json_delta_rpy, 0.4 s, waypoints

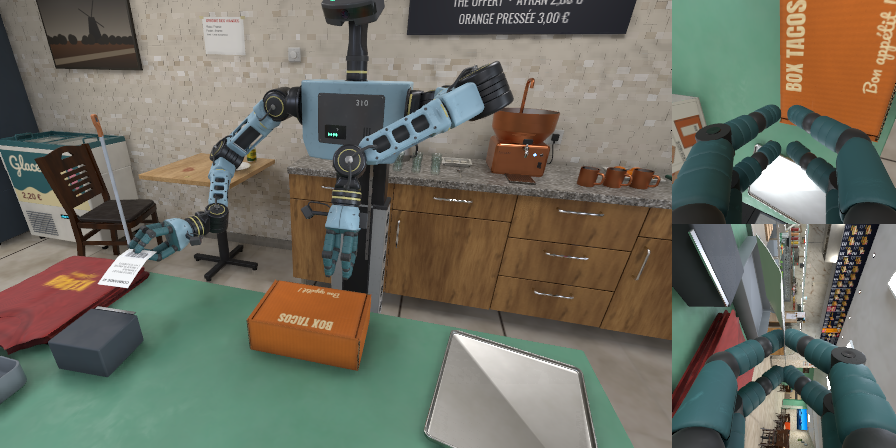R 545 -422 951, 91 -41 -6, 6 -3 100, 0, tips 18 -5 131, 19 6 131, -19 4 130, -19 -6 130. L 538 92 987, 38 2 -93, -93 -5 -38, 5, tips 19 10 131, 19 -10 131, -19 -10 131, -19 10 131. Base. Camera 1120 253 1364, -88 -25 -41, -29 96 2

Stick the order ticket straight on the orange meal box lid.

{"right": {"position": {"x": -27.0, "y": 149.7, "z": 2.8}, "rotation": {"roll": 1.0, "pitch": 2.0, "yaw": -1.1}, "thumb": {"thumb_x": 0.0, "thumb_y": 12.6, "thumb_z": -6.4}, "index": {"index_x": 0.0, "index_y": -20.2, "index_z": -10.8}, "middle": {"middle_x": 0.0, "middle_y": -17.2, "middle_z": -9.9}, "ring": {"ring_x": 0.0, "ring_y": 16.8, "ring_z": -9.0}}, "left": {"position": {"x": 15.3, "y": -27.4, "z": -2.9}, "thumb": {"thumb_x": 0.0, "thumb_y": -0.1, "thumb_z": 0.0}, "index": {"index_x": 0.0, "index_y": -0.4, "index_z": 0.1}, "middle": {"middle_x": 0.0, "middle_y": 0.0, "middle_z": 0.6}, "ring": {"ring_x": 0.0, "ring_y": 0.4, "ring_z": 0.1}}, "base": {"forward": 0.1, "left": 0.0, "turn_left": 0.0}}
